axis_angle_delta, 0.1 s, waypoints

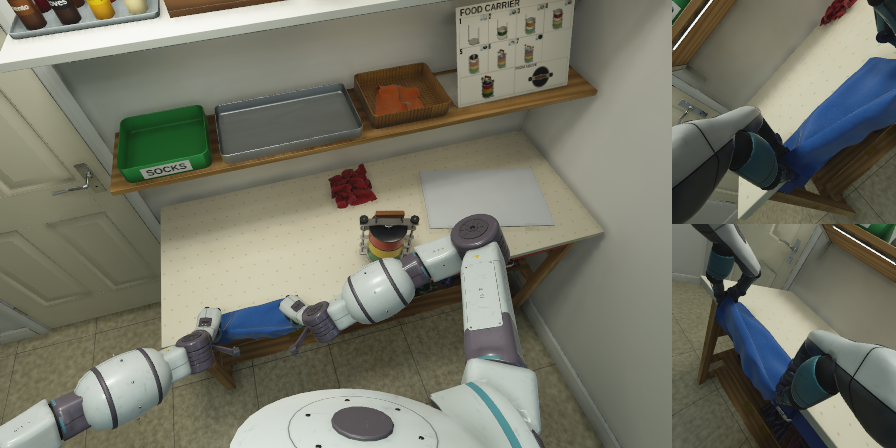R 541 49 845, 6 3 -100, 90 42 7, 0, tips 19 47 155, 27 59 153, 6 60 154. L 575 304 845, 9 17 -98, -99 15 -7, 0, tips 22 -46 154, 32 -63 155, 6 -59 153. Base. Camera 49 21 2036, 56 -14 -81, -27 -96 -2

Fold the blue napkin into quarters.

right rotation: 0.35 -0.93 -0.08 0.9; gripper: 0.1; thumb: 0.5 3.4 -1.4; index: 0.2 -1.5 -0.7; middle: 0.1 -0.7 -0.4
left position: 0.0 0.0 0.0; thumb: 0.3 -2.8 -1.1; index: -0.3 2.0 -0.9; middle: 0.0 0.6 -0.3
base: 0.0 0.0 0.0
